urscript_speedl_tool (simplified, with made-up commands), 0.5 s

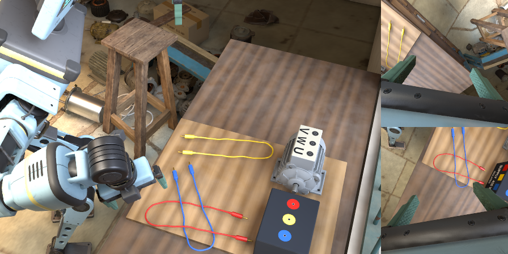R -119 840 608, 17 93 31, 92 -26 29, 110. L -44 751 1228, 0 100 0, -10 0 99, 110. Base. Camera 1096, 0 72 70, 100 0 0

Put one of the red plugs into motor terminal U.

right: speedl(in_tool([-0.039, 0.037, 0.180, 0.12, 0.08, 0.34]), a=5)
right: rq_move(0)
left: speedl(in_tool([0.000, 0.000, 0.000, 0.00, 0.00, 0.00]), a=5)
left: rq_move(0)
set_base([0.000, 0.000, 0.000])
